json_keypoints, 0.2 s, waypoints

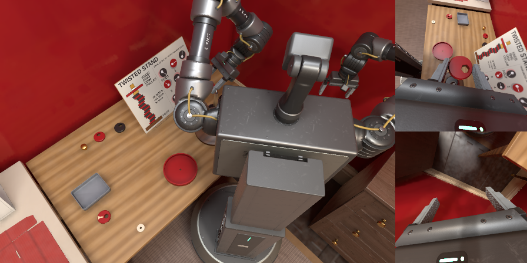R 505 -330 186, 0 0 -100, 0 100 0, 110. L 317 238 361, -46 58 -67, 78 63 1, 54. Base. Camera -400 162 1210, 50 9 -86, 16 -99 -1
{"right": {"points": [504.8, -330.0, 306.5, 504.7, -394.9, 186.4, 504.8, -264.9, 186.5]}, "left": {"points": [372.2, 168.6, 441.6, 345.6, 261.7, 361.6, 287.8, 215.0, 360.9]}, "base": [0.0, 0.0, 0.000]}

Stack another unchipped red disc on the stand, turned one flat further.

{"right": {"points": [505.0, -329.2, 306.9, 504.9, -394.1, 186.9, 505.1, -264.1, 186.9]}, "left": {"points": [378.6, 137.3, 437.5, 349.3, 227.3, 356.8, 298.2, 186.9, 356.5]}}
